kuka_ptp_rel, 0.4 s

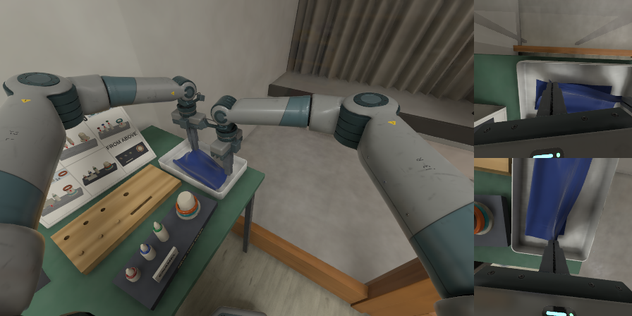R joints 92 2 -99 80 94 -81 13, 605 99 51, 0 0 -100, 91 -41 0, 2. L joints 99 33 -110 76 -80 77 -154, 723 268 61, 1 1 -100, -24 -97 -1, 2. Torso joints 685. Base. Head 7 43. Camera 140 11 565, 72 9 -68, 12 -99 0

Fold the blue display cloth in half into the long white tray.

R: PTP_REL {A1 0.86, A2 -0.28, A3 0.69, A4 1.32, A5 0.56, A6 -0.72, A7 1.54}
R: GRIP(2.9)
L: PTP_REL {A1 1.61, A2 2.41, A3 0.11, A4 3.89, A5 -0.13, A6 0.89, A7 1.39}
L: GRIP(2.9)
